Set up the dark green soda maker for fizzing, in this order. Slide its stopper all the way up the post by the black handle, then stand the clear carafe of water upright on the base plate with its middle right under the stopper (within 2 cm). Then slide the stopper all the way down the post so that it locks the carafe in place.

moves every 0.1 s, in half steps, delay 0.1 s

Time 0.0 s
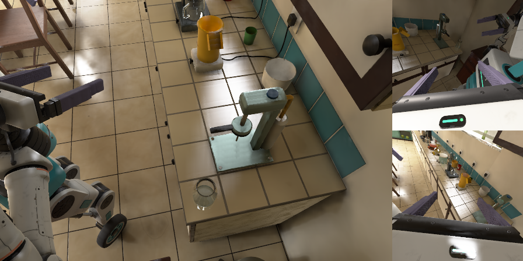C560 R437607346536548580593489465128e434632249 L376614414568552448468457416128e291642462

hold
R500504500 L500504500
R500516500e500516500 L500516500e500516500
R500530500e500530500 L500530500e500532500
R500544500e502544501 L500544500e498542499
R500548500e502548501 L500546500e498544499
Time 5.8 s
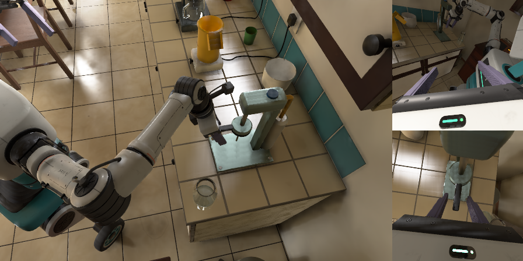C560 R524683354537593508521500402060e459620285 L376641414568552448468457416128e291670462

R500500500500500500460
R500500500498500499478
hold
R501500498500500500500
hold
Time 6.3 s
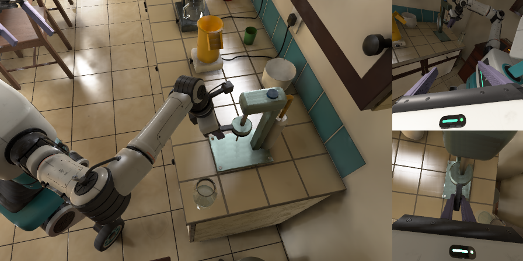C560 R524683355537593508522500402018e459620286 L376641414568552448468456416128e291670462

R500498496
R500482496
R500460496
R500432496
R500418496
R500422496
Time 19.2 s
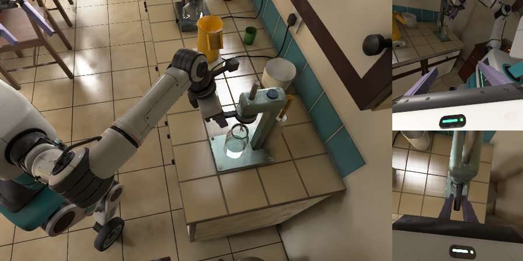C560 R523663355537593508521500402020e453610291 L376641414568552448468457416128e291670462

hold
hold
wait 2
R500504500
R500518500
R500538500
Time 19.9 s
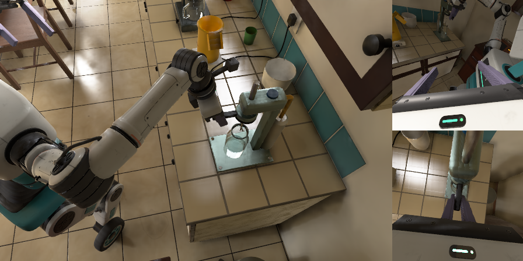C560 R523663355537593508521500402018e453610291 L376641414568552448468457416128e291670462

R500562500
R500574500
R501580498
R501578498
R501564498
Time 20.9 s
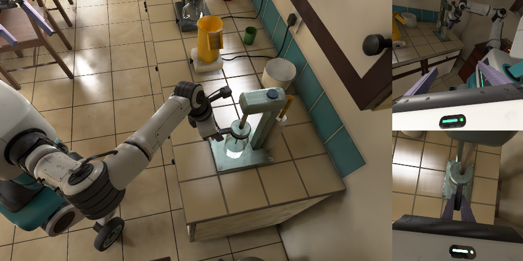C560 R523688355537592508521500402018e457616288 L376641414568552448468457416128e291670462

hold
R500520500499500502534
hold
hold
hold
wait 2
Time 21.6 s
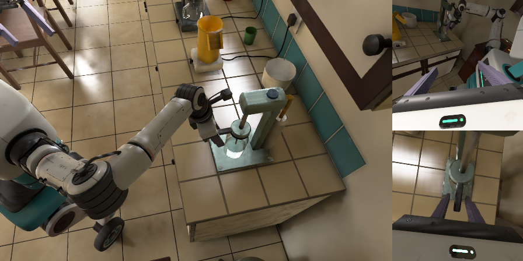C560 R524691355536593508521500402052e458617288 L376641414568552448468456416128e291670462

R496490498
R486478496
R472462494500500500540
R456446490500500500540
R442438488500500500540
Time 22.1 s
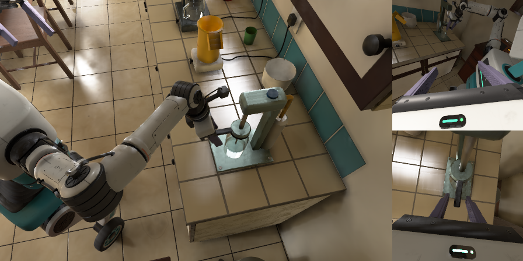C560 R520686354537593508521500402052e455615286 L376641414568552448468457416128e291670462

R432438486500500500540
R430444485499500502540
R430452485499500502536e471500468
R442464486e485512471
R460476490e491508482
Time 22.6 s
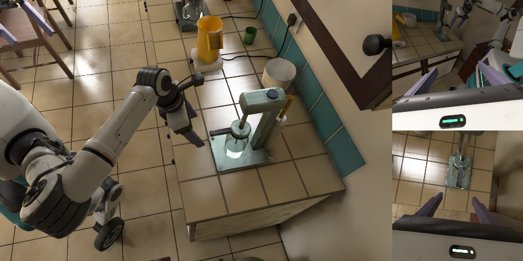C560 R503670350537592508521500402104e444611278 L376641414568552448468456416128e291670462

R478486496
R489494499
hold
hold
hold
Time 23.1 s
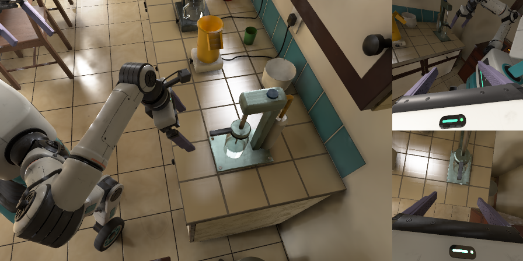C560 R497666349537593508521500402128e442612275 L376641414568552448468456416128e291670462

hold
hold
hold
hold
hold
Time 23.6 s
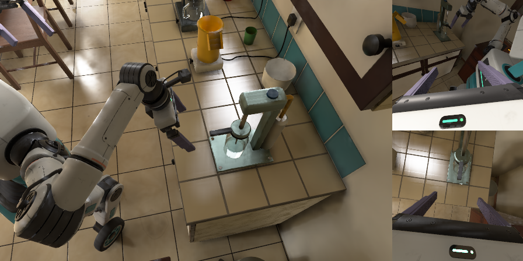C560 R497666349537593508521500402128e442612275 L376641414568552448468457416128e291670462

hold
hold
hold
hold
hold
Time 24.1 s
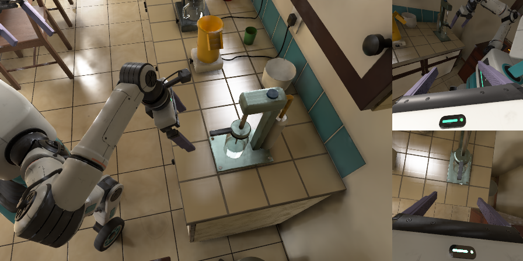C560 R497666349537593508521500402128e442612275 L376641414568552448468457416128e291670462

done
